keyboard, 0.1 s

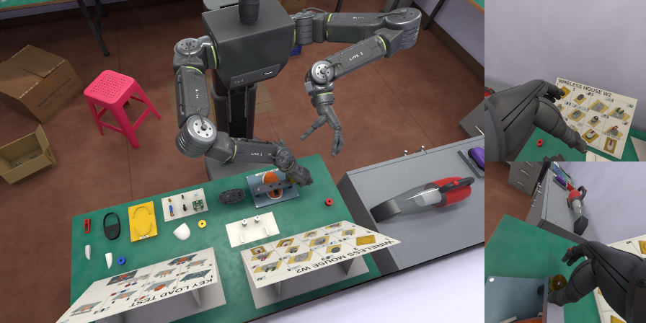R 218 948 468, 0 100 0, 97 0 -24, 58, tips 13 2 104, 20 73 105, 5 74 105, -8 34 56, -18 33 50. L 224 657 437, -42 66 -62, -81 5 59, 81, tips 13 10 103, 18 -89 104, 3 -89 105, -11 -90 102, -24 -88 86. Base. Camera 1028, 0 87 50, 100 0 0

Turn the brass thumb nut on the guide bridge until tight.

R> d2 w1 x13
